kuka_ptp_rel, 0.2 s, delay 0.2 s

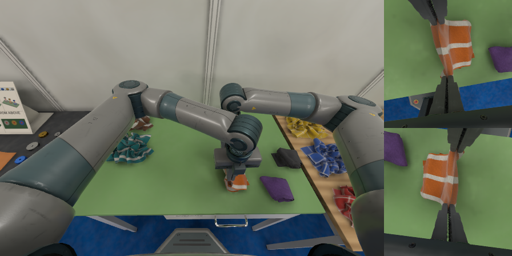R joints 78 34 -83 123 -99 100 87, 488 -143 950, 0 -8 -100, -1 100 -8, 4. L joints 82 -3 -92 118 79 -89 122, 352 -145 951, 1 -8 -100, 1 -100 8, 3. Torso joints 744. Base. Head 0 48. Camera 135 -2 1467, 67 0 -75, 0 -100 0

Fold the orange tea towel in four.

R: PTP_REL {A1 0.71, A2 -3.58, A3 -3.73, A4 -2.22, A5 -1.23, A6 -0.75, A7 2.09}
R: GRIP(2.1)
L: PTP_REL {A1 -1.81, A2 3.68, A3 -1.38, A4 2.94, A5 -3.61, A6 2.03, A7 -0.92}
L: GRIP(0.0)
